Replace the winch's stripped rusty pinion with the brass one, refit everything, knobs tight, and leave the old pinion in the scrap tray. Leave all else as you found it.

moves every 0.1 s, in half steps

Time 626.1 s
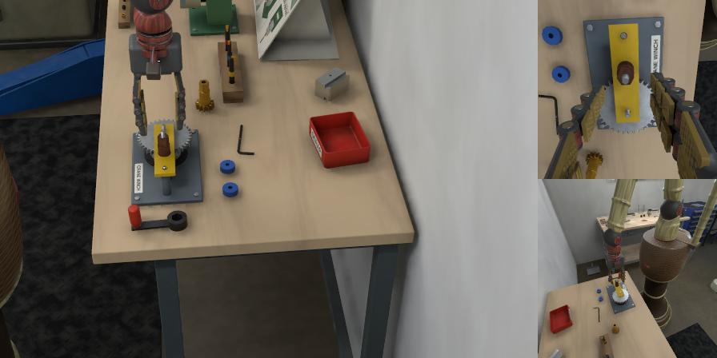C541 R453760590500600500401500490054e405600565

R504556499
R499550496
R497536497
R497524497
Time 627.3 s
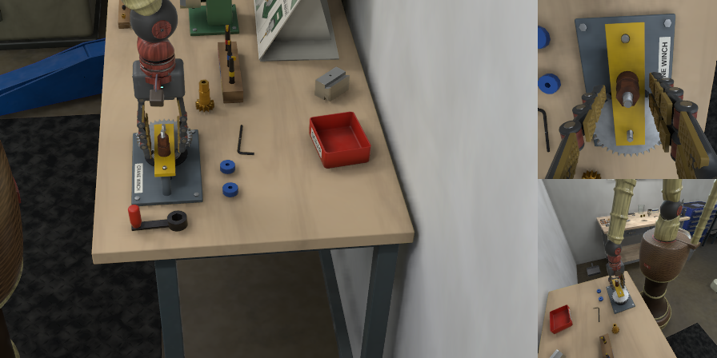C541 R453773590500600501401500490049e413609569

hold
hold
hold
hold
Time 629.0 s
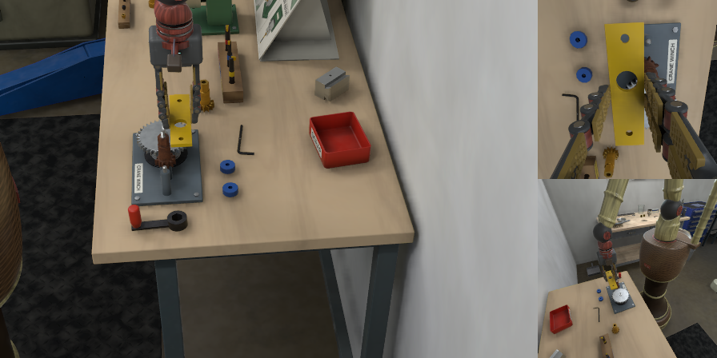C541 R464754587500600501401500490039e408600562

R592538472
R588542473
R584548474
R582552473499500498500
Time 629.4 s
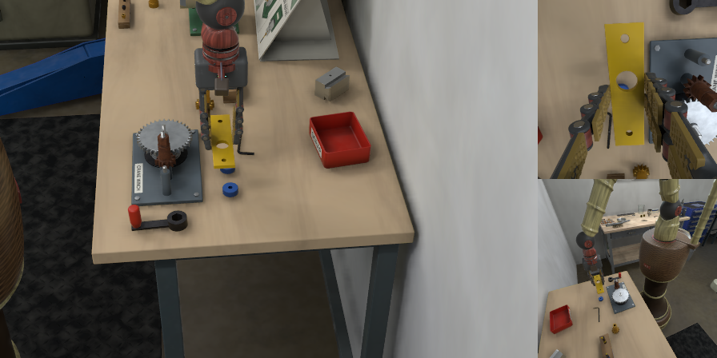C541 R483763583499600501401499490039e422611561

R580558475
R576560476
R567562479
R553560483
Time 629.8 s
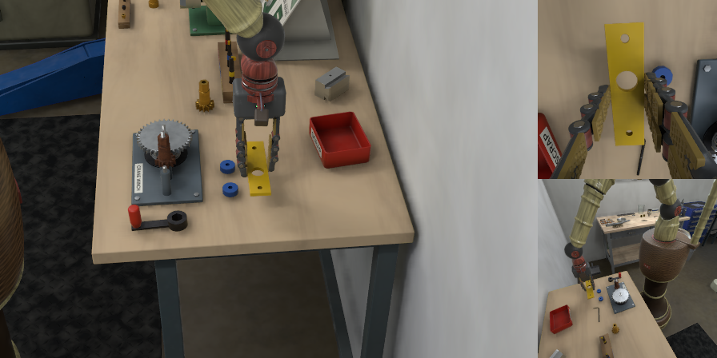C541 R500776578498600500401498490039e435626560

R532552489
R515540494
R502520499
hold
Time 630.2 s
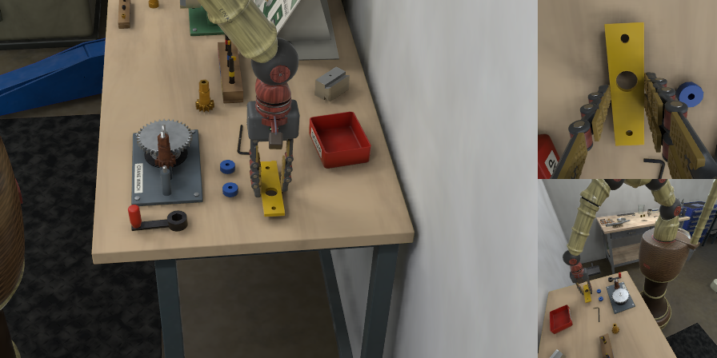C541 R505786576499600500401499490039e440634559

hold
R498496501
hold
hold
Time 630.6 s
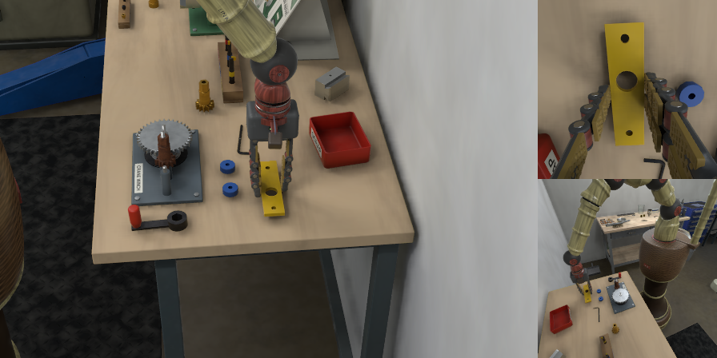C541 R505786577500600500401500490039e440635559

R498496501
R499496502
hold
hold
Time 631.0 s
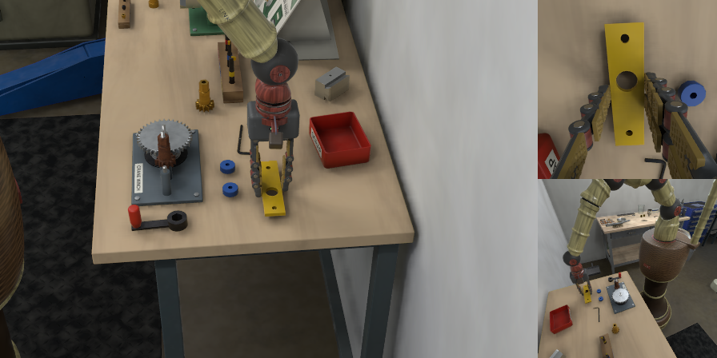C541 R505786577500600500401500490039e440635560

hold
R496502499
R495510497
R495512497498498501500
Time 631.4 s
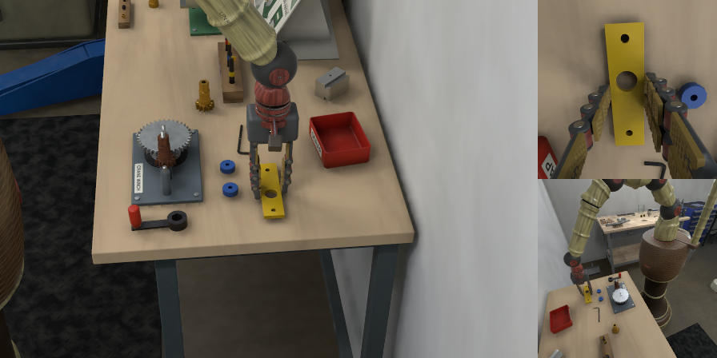C541 R504788577499600500401499490039e441636560

R497510497498498501516
R498504499500500500500
hold
R496500499
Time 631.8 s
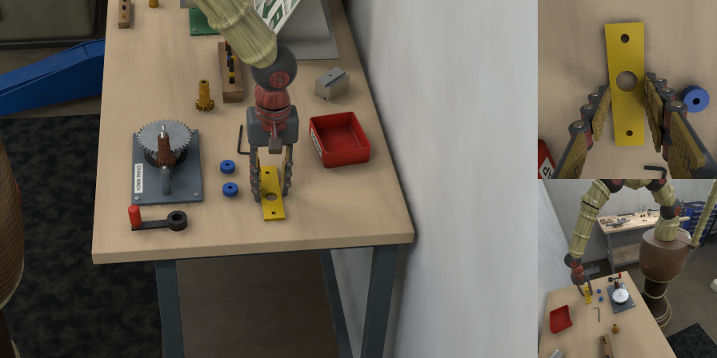C541 R505789577500600500401500489039e441637560

hold
hold
hold
hold
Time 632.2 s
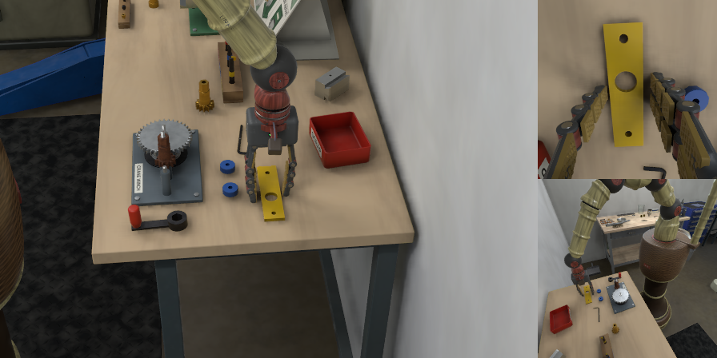C541 R504789577499600500401499489054e441637560

hold
hold
R492472502498492494484
R484446502497484488500
R463424508494470479500
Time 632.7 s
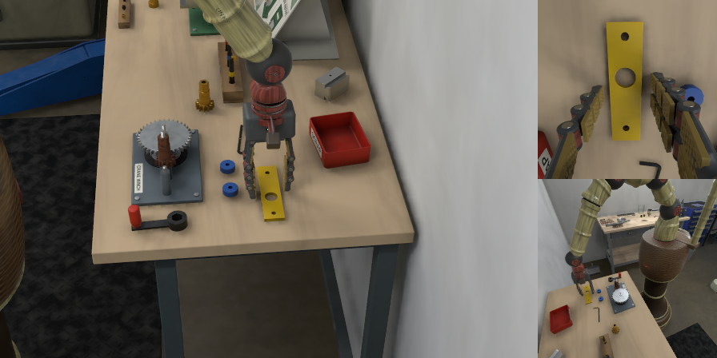C541 R504784577503600499401503484055e438632560

R441422510491460474500
R434428516488458472500
R438438515487462475500
R440448515485464477500
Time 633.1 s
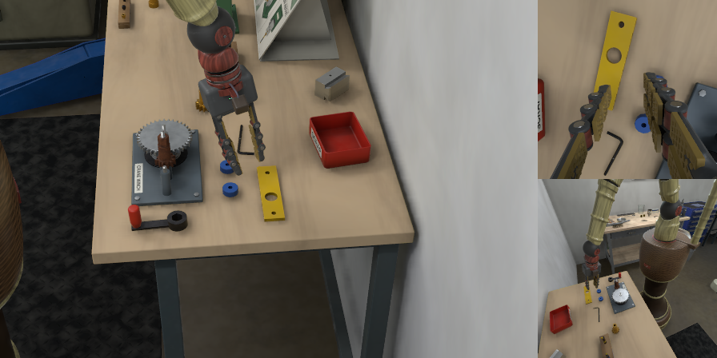C541 R491770580524597496412519457039e421615563

R444452514483466478500
R441454512483466478500e412478504
R437452511481466478500
R433454513480466479500e411482500
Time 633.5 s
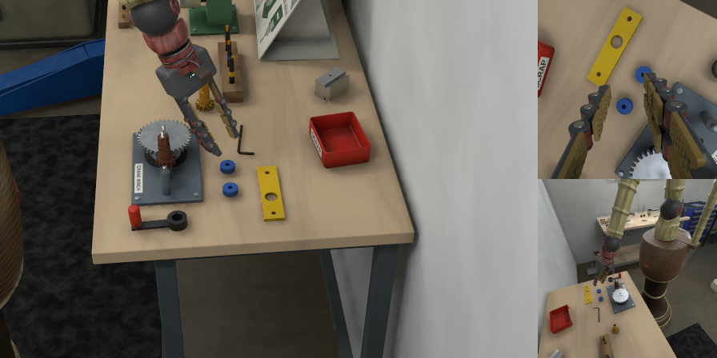C541 R479761583540591493429526434039e400610562

R431452513477466477500
R421452516472462475500e413482500
R414450518469460471500e414482503
R407458518465462472500
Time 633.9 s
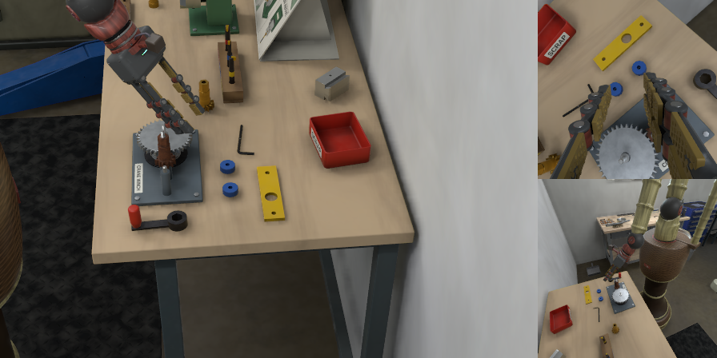C541 R462751586559580490454523414039e379606561

R406470514463464473500
R413490510462468475500
R428514503465472479500
R462532496475482484500
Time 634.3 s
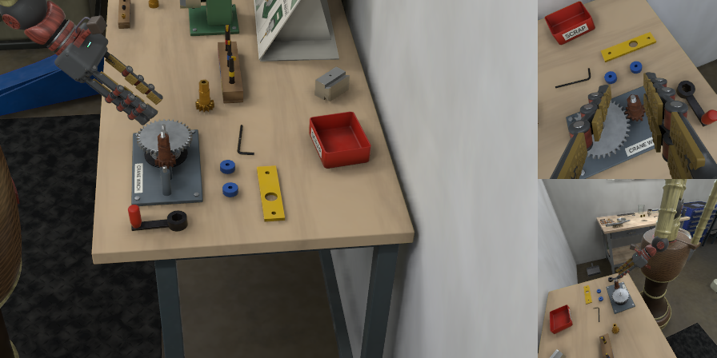C541 R445749589576564487479506402039e369608565

R490534493485490492500
R502522493493496498500
hold
hold
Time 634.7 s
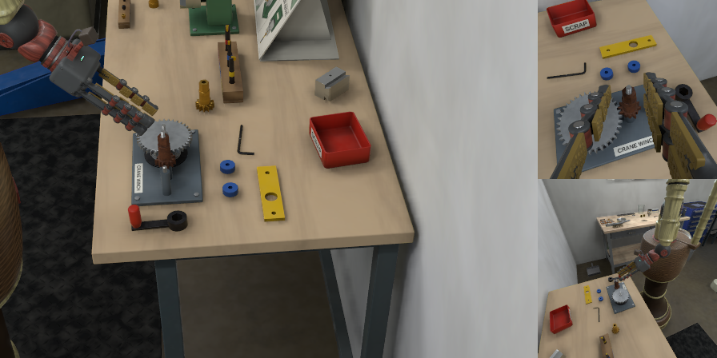C541 R444754588579560486483499401039e370614569

hold
hold
hold
R501498496
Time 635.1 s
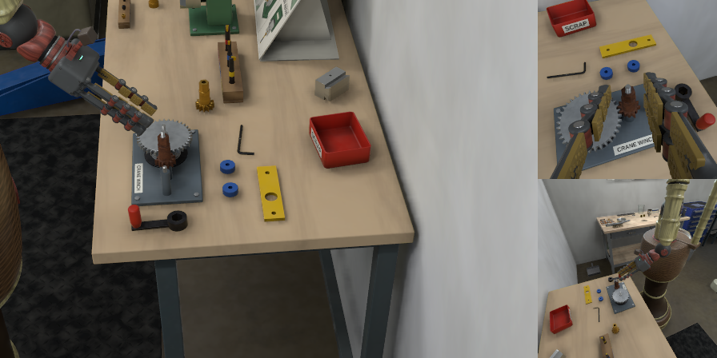C541 R443754588579560486483499401039e370614569

hold
hold
hold
R505512495
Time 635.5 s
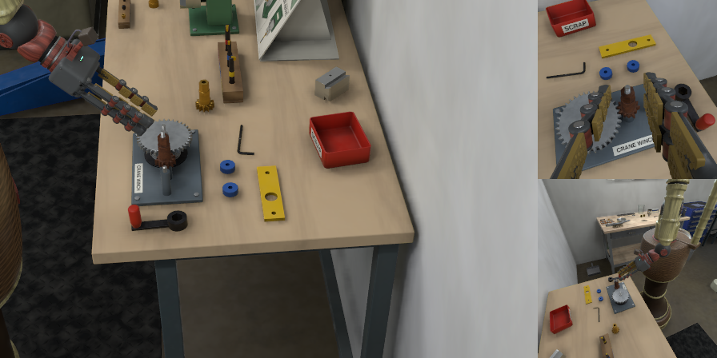C541 R444754588579560486483499401039e370614569

R515530494e531526529
R521546494501500498500e548538547
R524552495e553542548
R519548495
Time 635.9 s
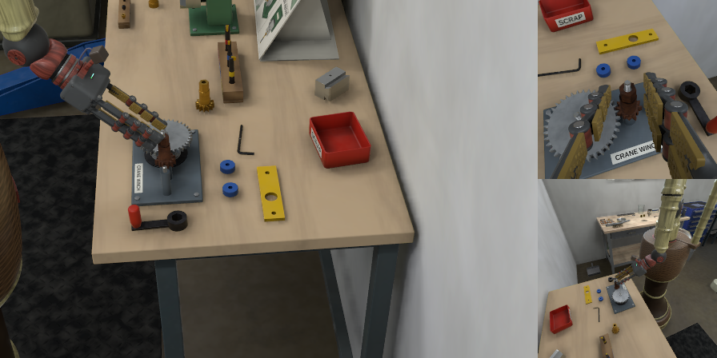C541 R448765587579560486483500401039e378620576

R515534494
R509522493
R507516494
Re511510511
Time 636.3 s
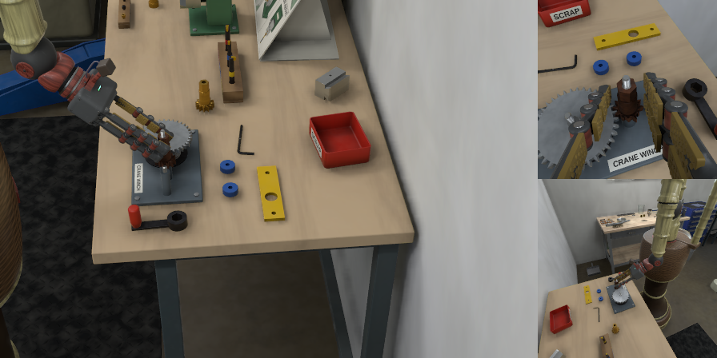C541 R451770587579560487483500401039e382626579

hold
R500498500
R497500497500500500474
R499498496
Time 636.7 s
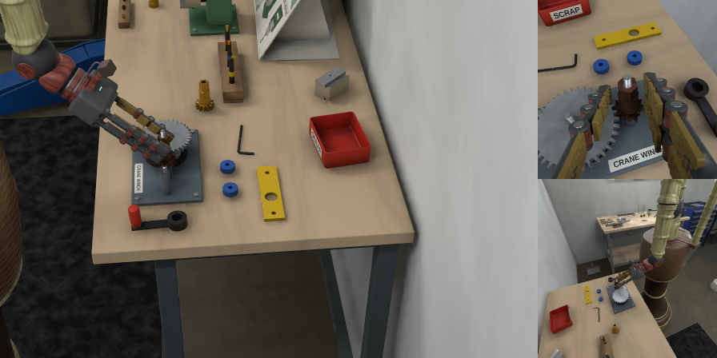C541 R451770587579560487483500401039e383627580

hold
hold
hold
hold
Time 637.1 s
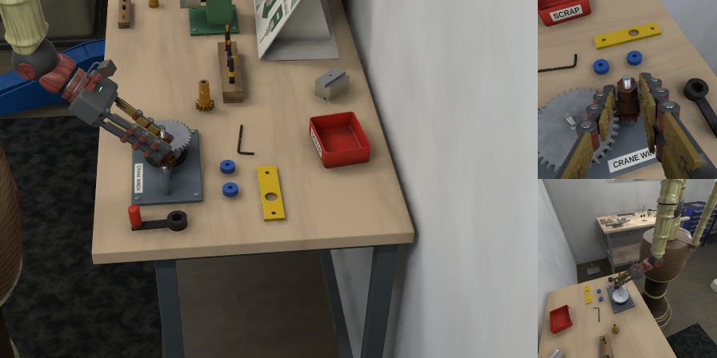C541 R451770587579560487483500401025e383627580

hold
hold
hold
hold
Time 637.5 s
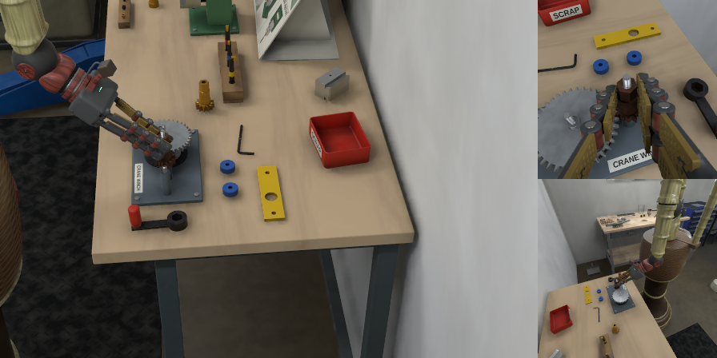C541 R451770587579560486483500401022e383627580

hold
hold
R499472498
R499444498
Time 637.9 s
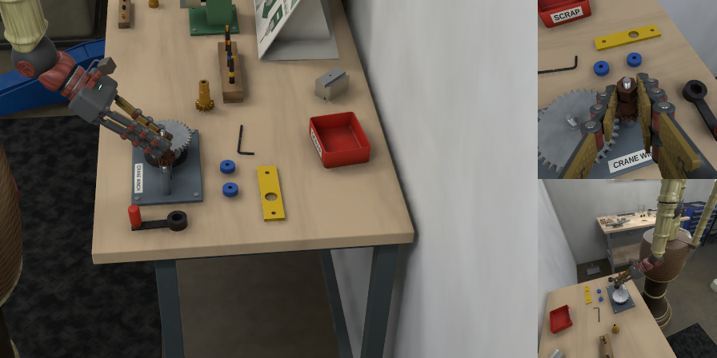C541 R451767587579560486483500401022e383625579

R498424499
R497420497502500499500
R499420498
R508424500
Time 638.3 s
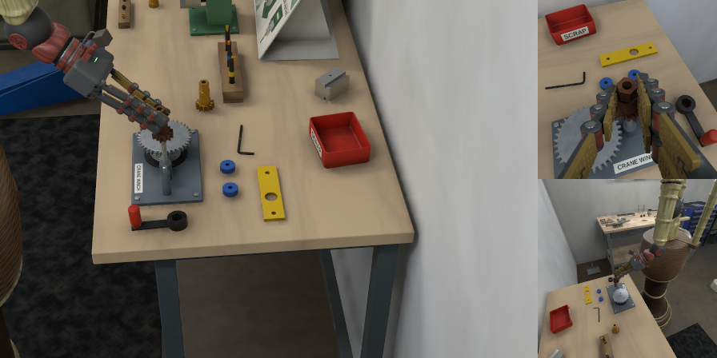C541 R450752587579560487483501401022e377612572

R543446511
R579472522499502498500
R603492527500504500500
R609502527
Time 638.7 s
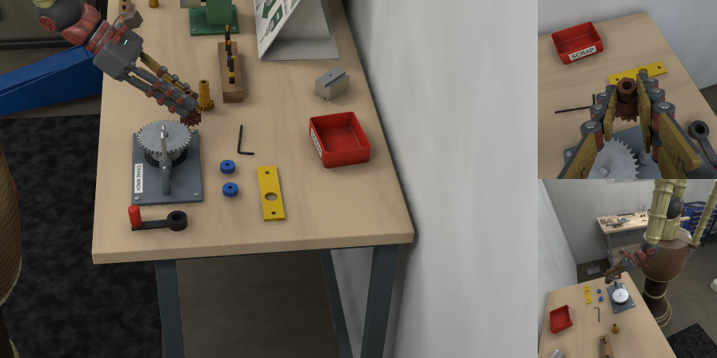C541 R467748592578560485481500402022e382609572

R608504528
R603506527499502498500
R603506527
R606508529
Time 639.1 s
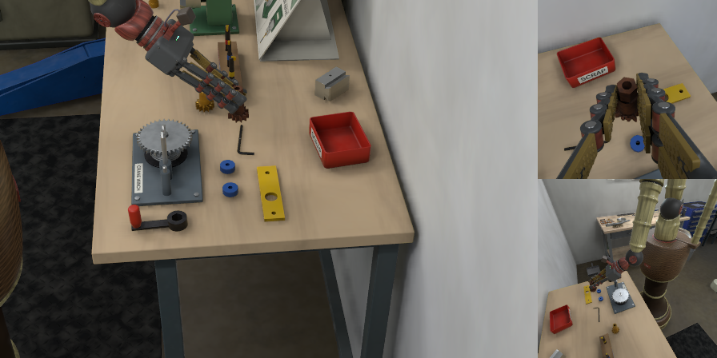C541 R489750598578560484480500402022e395616576

R606512529501500498500
R606514529502502499500
R606516529
R606516529
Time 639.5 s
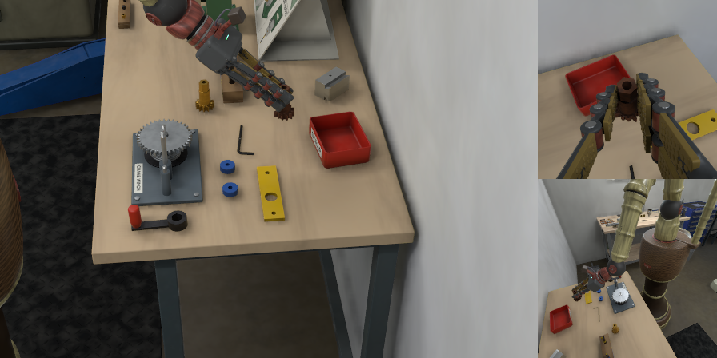C541 R511754605578561483479500402022e408624581

R603520527501500498500
R601524528501502498500
R594528525
R583532522
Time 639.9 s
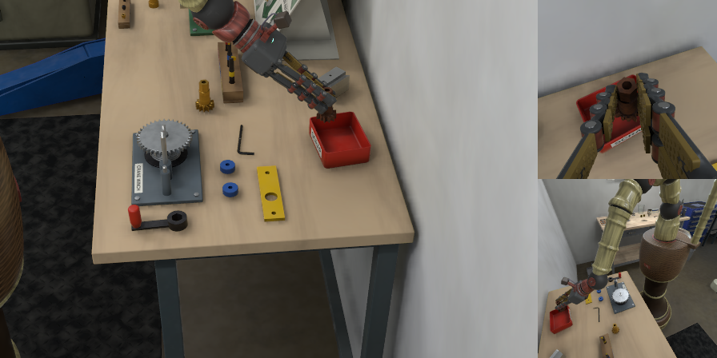C541 R532760611578560482477500403022e420636585

R556534515
R529532508501500498500
R509518502
R499504498500500500500
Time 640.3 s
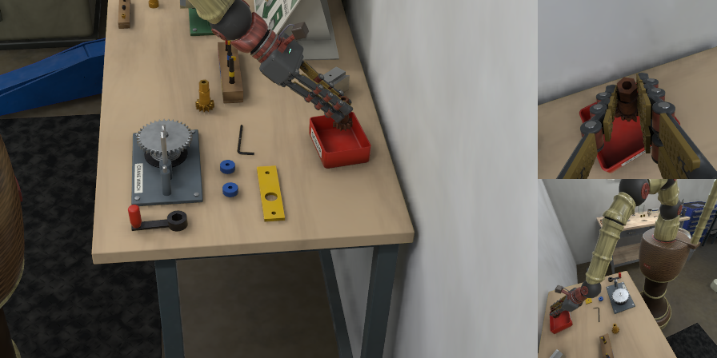C541 R538766613578560482477500403022e426645587

hold
hold
hold
hold
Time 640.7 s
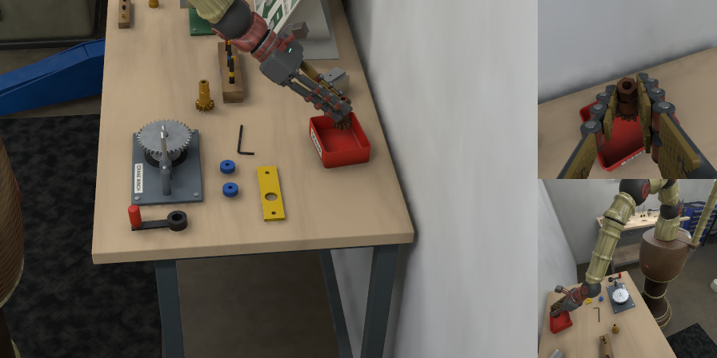C541 R538766613578560482477500403022e426645587

R498514499
R498532499
R497548497
R499546498
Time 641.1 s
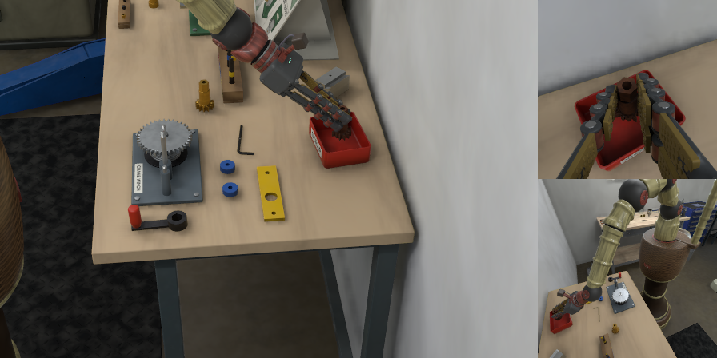C541 R538774614578560482477500403022e427651588

R497538497
R497526497
R497516497
R497514497500500500516
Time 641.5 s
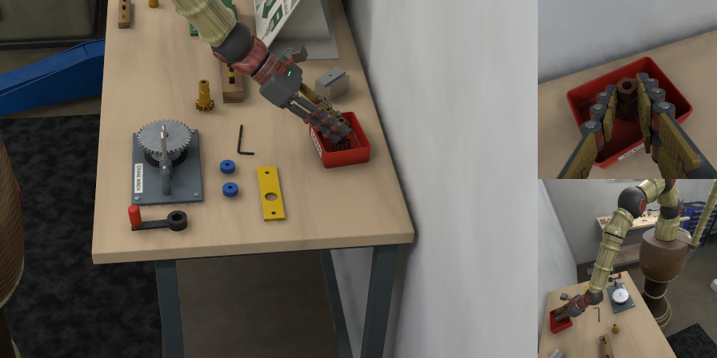C541 R538780614578560482477500403022e429657589

R499508496
hold
hold
hold
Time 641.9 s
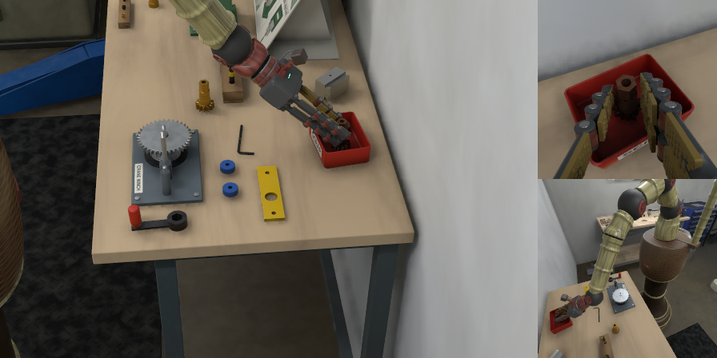C541 R538782614578560482477500403035e429658589

hold
hold
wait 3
R497496497
hold
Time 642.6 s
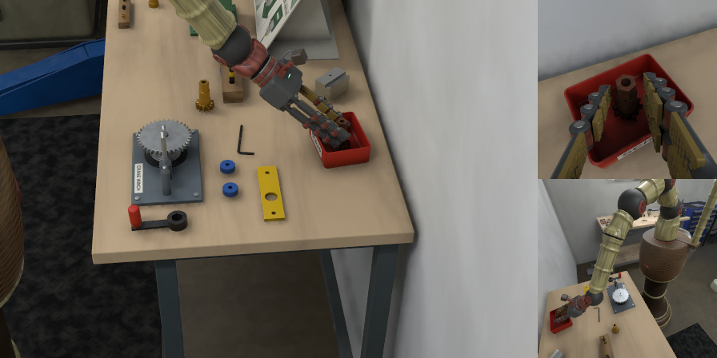C541 R538781613578560482477500403038e429658589

hold
hold
R491470498
R480446502
R460428511501496498500
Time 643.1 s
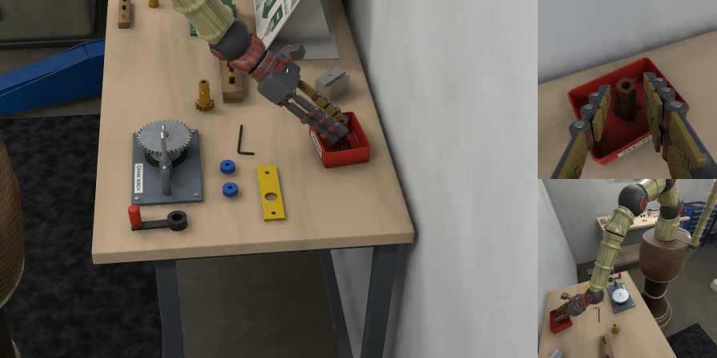C541 R537777614578560482477500403038e427653589

R437436520499494498500
R419450529499490498500
R408468534500488500500
R402480536500488500500
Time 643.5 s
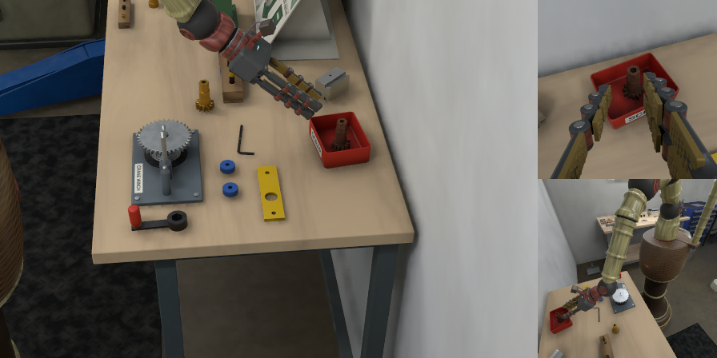C541 R521767619580559487484500401038e417641589

R401482538500488500500
R401484538499488498500
R401484538499488498500
R399488539499488498500
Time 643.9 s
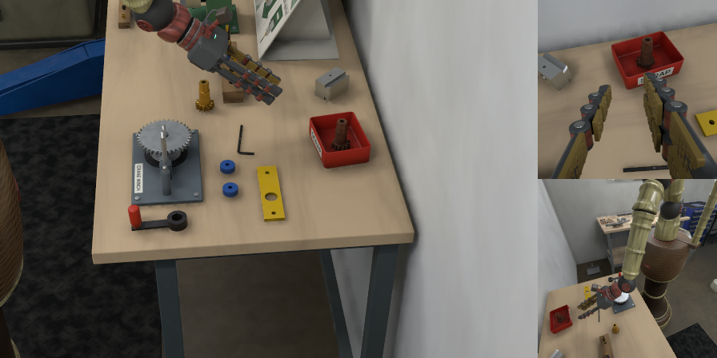C541 R500764627581558494493500400038e405634592

R401488538500488500500
R398492537500488500500
R401490538500488500500
R399494539499488498500
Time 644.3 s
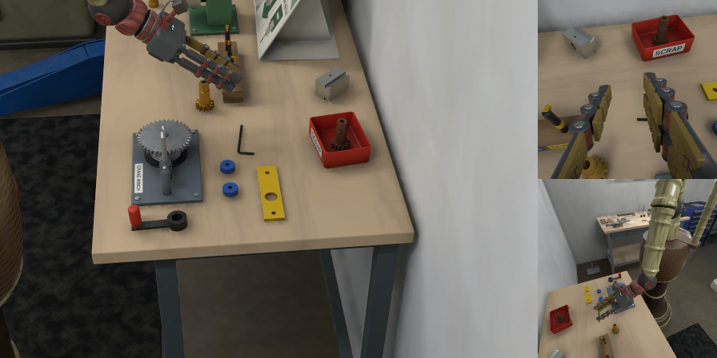C541 R480762635582557501502500400038e393630595

R401496540499488498500
R406500537502488499500
R418504533502490499500
R446514523500492500500
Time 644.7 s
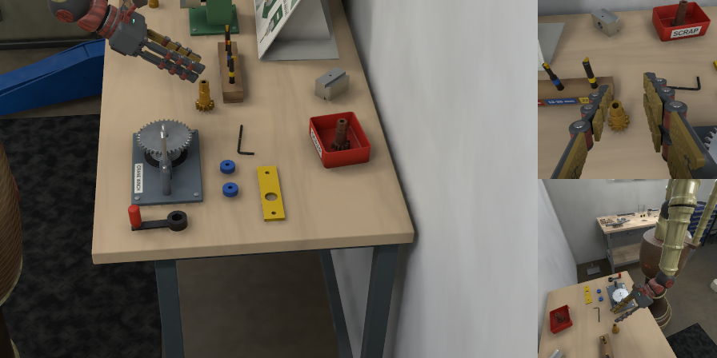C541 R460762643582556508510500400038e383628598

R475522513
R495516504
R500504500
hold
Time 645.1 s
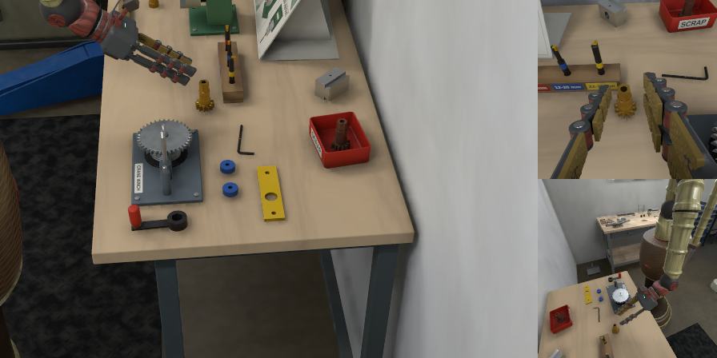C541 R457766645582557509511500401038e382631601

hold
hold
hold
R509514502
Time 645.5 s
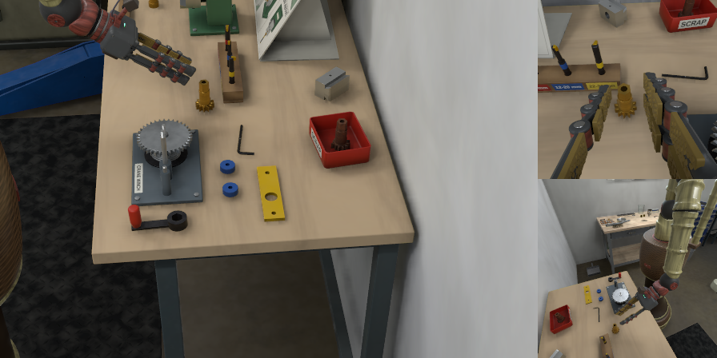C541 R457766645582557509511500401038e381631601

R521532507
R529548508
R529550508
R523544502502498499500
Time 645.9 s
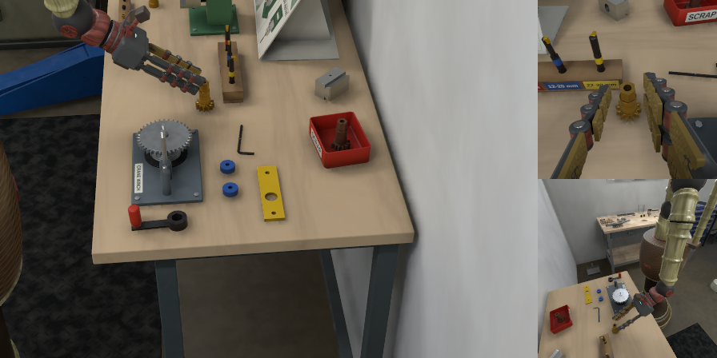C541 R462775647582557509511499401038e386640604

R516532500
R512522497
R508518498
R506508498
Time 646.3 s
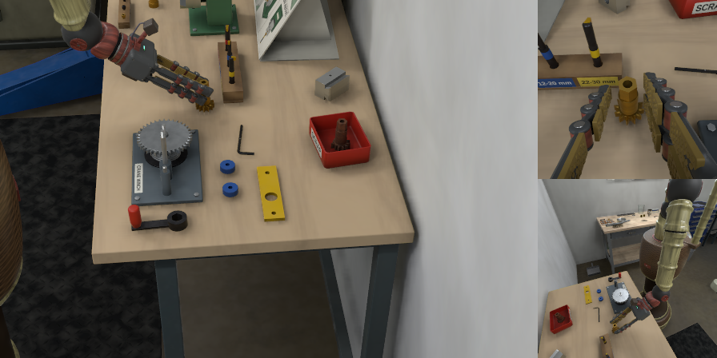C541 R466781648582556510512500401038e389646605

R501502498
hold
R499496496500500500475
hold
hold
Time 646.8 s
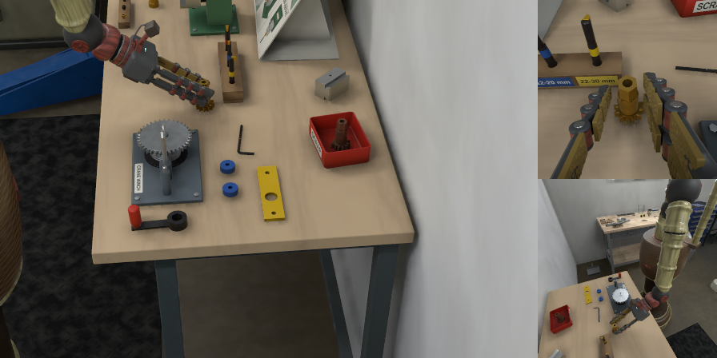C541 R466782648582557510512500401037e389646606

hold
hold
hold
hold
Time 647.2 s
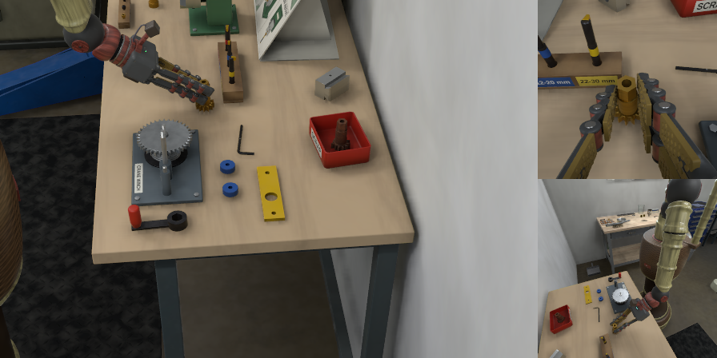C541 R466782648582557510512500401023e389646606

hold
hold
hold
R498474492
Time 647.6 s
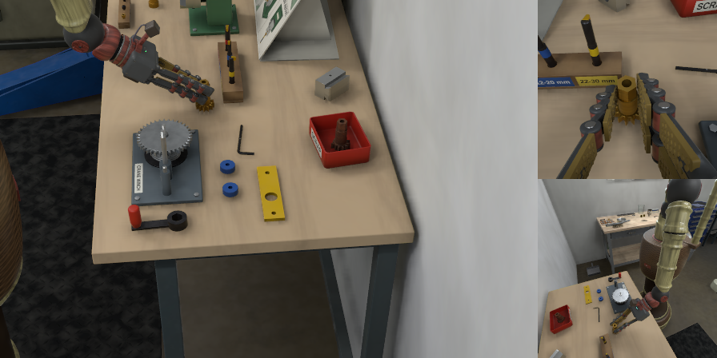C541 R466782648582557510512500401023e389646606

R496452485
R491432459502502499500
R485430432500506500500
R480430412
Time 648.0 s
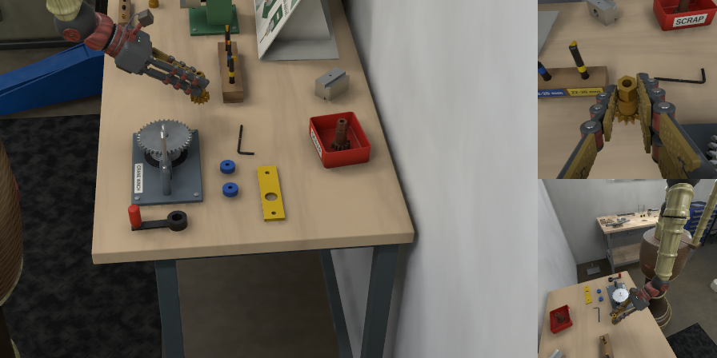C541 R464770638582557509510500401023e387635599

R480432408499506498500
R477438405499506498500
R477440405499506498500e476448436
R476444401500506500500
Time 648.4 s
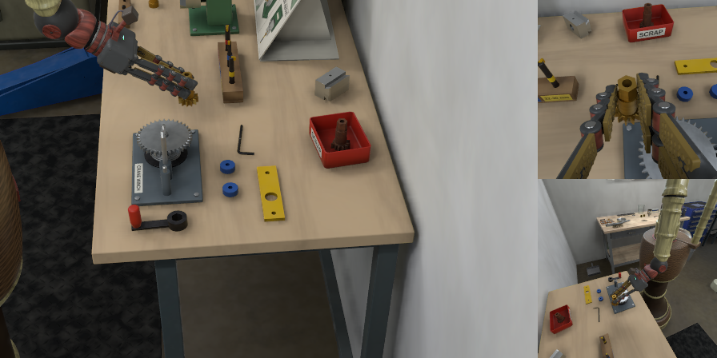C541 R459758619582557507508500400023e382622586

R476444399500506500500
R473446397500506500500
R472450400499506498500
R471458402499506498500
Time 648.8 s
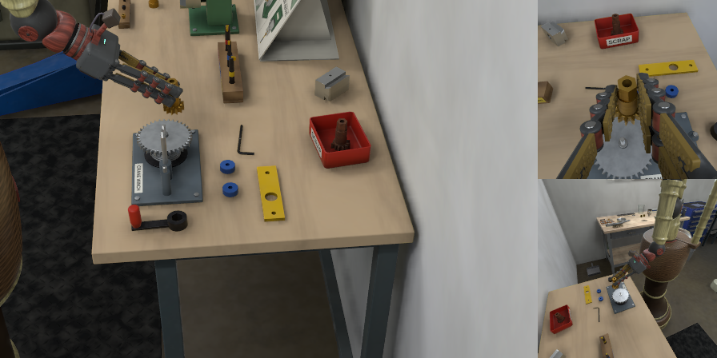C541 R454748599582557504505501400023e376611571

R473468412499506498500
R479486433
R486504456
R494508479498502501500
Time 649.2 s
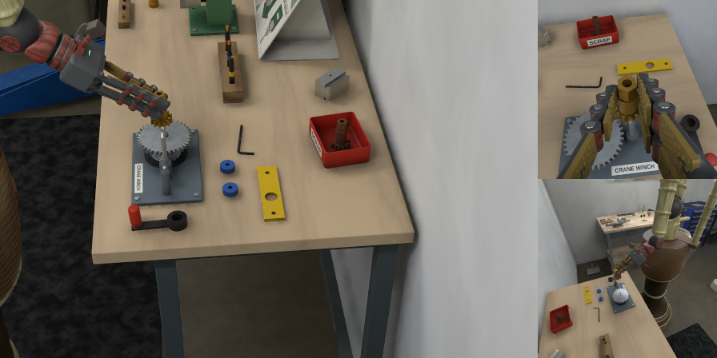C541 R450747587582557502503501400023e373607563

hold
hold
R497496497
hold
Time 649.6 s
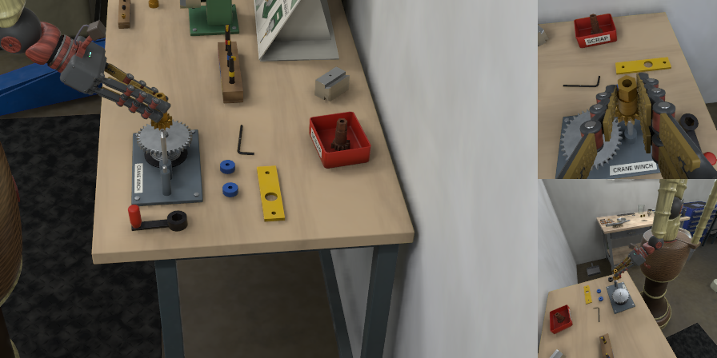C541 R450747587582557502502500400023e373607563

hold
R499500496499500498500
R497506497
R497510497499498498500
